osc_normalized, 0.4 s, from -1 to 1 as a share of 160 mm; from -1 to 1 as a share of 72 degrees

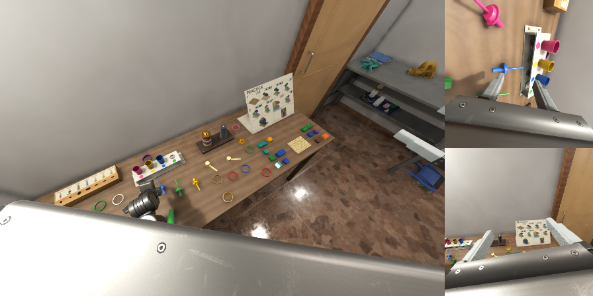R 408 -395 584, 84 53 -7, 53 -81 23, 110. L 326 373 121, 54 36 -76, 68 33 65, 60. Base. Head 8 55. Camera 122 10 816, 57 8 -82, 14 -99 0

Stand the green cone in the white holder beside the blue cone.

[0.000, 0.000, 0.000, 0.000, 0.000, 0.000, -1.00, -0.344, -0.235, -0.059, -0.268, -0.056, 0.304, -0.09, 0.000, 0.000, 0.000, 0.000, 0.000]
